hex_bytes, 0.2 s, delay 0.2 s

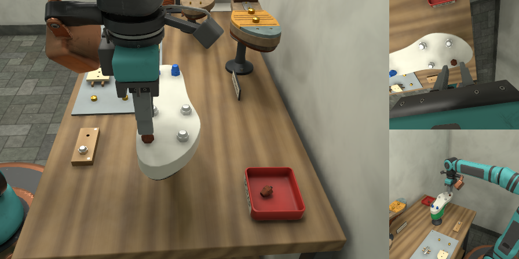R -64 290 356, 0 100 0, 7 0 -100, 27. Camera 1263, 1 66 75, 100 -1 0

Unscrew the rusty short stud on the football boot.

8027F7807800800800C0E
